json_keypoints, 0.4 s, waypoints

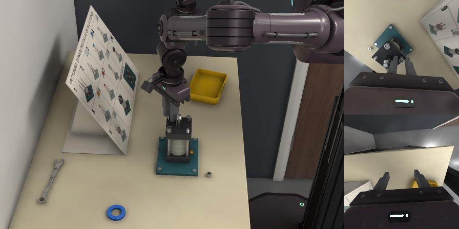R 435 -327 946, 0 0 -100, -100 0 0, 69. L 465 132 994, 0 0 -100, 67 -74 0, 20. Base. Camera 424 1305 1995, 2 -76 -65, -100 -4 2
{"right": {"points": [434.8, -327.7, 1066.4, 479.9, -327.3, 946.6, 390.4, -327.5, 946.3]}, "left": {"points": [464.6, 131.7, 1114.5, 478.1, 117.0, 994.4, 451.2, 146.7, 994.5]}, "base": [0.0, 0.0, 0.000]}

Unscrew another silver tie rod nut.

{"right": {"points": [434.8, -327.8, 1066.3, 479.9, -327.4, 946.4, 390.4, -327.7, 946.2]}, "left": {"points": [464.6, 132.1, 1115.1, 461.7, 112.3, 995.1, 468.1, 151.8, 995.1]}, "base": [-0.1, -0.1, 0.000]}
